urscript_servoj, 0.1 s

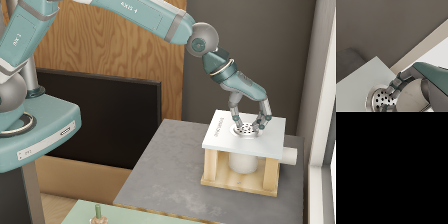R joints -21 26 90 27 0, 642 242 134, 1 1 -100, 93 36 1, 22, tips 16 29 123, 21 65 124, 4 67 125. Torso joints 486. Camera 997 -630 645, -49 74 -46, 83 55 0
servoj([-0.3703, 0.4487, 1.5690, 0.4691, 0.0022])
rq_move(196)
set_thumb([0.016, 0.029, 0.123])
set_index([0.021, 0.065, 0.124])
set_middle([0.004, 0.067, 0.125])
set_torso([0.486])

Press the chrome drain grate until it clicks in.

servoj([-0.3701, 0.4679, 1.5766, 0.4535, 0.0007])
rq_move(170)
set_thumb([0.015, 0.022, 0.125])
set_index([0.021, 0.071, 0.127])
set_middle([0.004, 0.069, 0.125])
set_torso([0.485])
